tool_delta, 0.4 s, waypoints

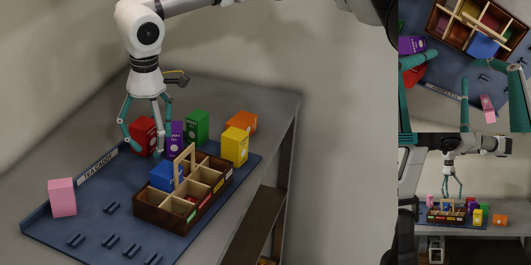R -113 738 1050, 1 100 -2, -52 -1 -85, 68, tips 0 -68 199, 23 13 199, -23 14 199. Base. Camera 869, 0 55 83, 100 0 0

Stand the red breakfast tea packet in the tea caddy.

R388405514501498497499t500500500i500500500m500500500 B500500500
